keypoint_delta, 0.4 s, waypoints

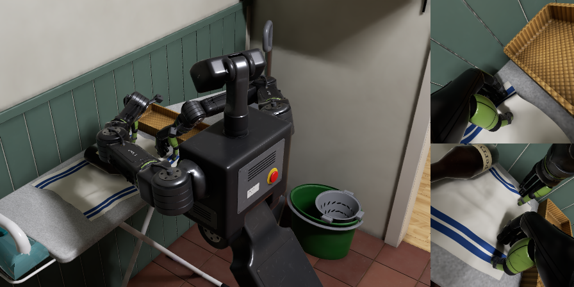R -172 1053 1521, -1 100 -1, -87 0 49, 30, tips 15 23 125, 21 68 126, 4 68 126, -12 67 122, -28 72 110. L -322 1053 1638, 0 100 0, 66 0 -75, 28, tips 14 -24 125, 21 -68 125, 4 -68 125, -12 -65 122, -28 -70 110. Base. Camera 1947, 0 55 83, 100 0 0

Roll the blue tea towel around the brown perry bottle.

R496502502488500508516501492t500507499i500490500m500492500r500491500l500492499 L503502497489501510510501488t501492500i500508500m500508500r500509500l501509500 B500500500
